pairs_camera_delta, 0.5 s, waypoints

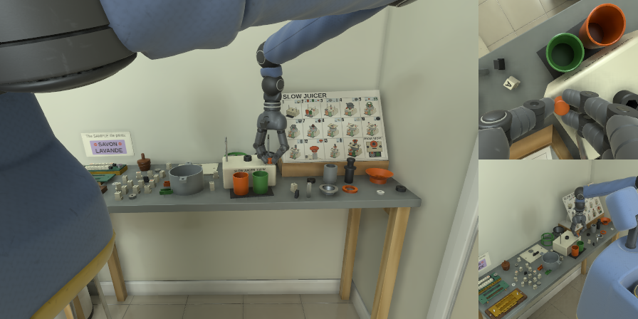R 118 -6 951, 1 95 32, -84 -16 52, 7, tips 0 -15 176, 15 14 177, -15 15 177. Base. Camera 426, -4 -94 -33

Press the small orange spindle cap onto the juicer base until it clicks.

position x=+1 y=+15 z=+5 rotation rx=-0.1 ry=+0.0 rz=+0.0 grip=-7 thumb thumb_x=+0 thumb_y=+18 thumb_z=-8 index index_x=+0 index_y=-14 index_z=-5 middle middle_x=+0 middle_y=-14 middle_z=-5 | base forward=+0 left=+0 turn_left=+0.0
